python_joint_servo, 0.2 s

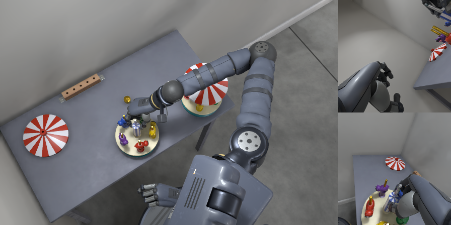R joints 79 67 -96 129 65 -38 47, 423 -133 947, -14 32 -94, 87 49 4, 10, tips 15 31 124, 15 66 125, 7 45 63, -10 42 56, -22 42 51. L joints -21 -2 -75 113 -115 -105 56, 240 44 931, 51 61 -60, -63 -21 -75, 25, tips 16 -19 107, 17 -75 107, 6 -43 74, -10 -40 66, -21 -39 59. Torso joints 708. Base. Camera 104 154 2216, 19 -30 -94, -77 -63 4
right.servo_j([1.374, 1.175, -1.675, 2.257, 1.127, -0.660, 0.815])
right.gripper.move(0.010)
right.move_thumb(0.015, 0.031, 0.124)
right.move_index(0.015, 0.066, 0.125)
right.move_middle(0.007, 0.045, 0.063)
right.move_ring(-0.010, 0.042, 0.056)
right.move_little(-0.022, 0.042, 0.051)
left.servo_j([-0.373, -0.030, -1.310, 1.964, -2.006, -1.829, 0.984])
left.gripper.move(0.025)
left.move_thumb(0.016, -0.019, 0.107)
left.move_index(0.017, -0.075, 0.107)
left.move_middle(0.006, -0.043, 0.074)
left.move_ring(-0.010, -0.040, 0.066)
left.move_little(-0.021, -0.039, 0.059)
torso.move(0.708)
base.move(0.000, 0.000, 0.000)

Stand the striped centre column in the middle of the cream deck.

right.servo_j([1.375, 1.175, -1.675, 2.255, 1.129, -0.660, 0.812])
right.gripper.move(0.014)
right.move_thumb(0.015, 0.027, 0.124)
right.move_index(0.015, 0.070, 0.125)
right.move_ring(-0.010, 0.043, 0.056)
right.move_little(-0.021, 0.041, 0.051)
left.move_thumb(0.016, -0.020, 0.107)
left.move_index(0.017, -0.074, 0.107)
left.move_middle(0.006, -0.044, 0.074)
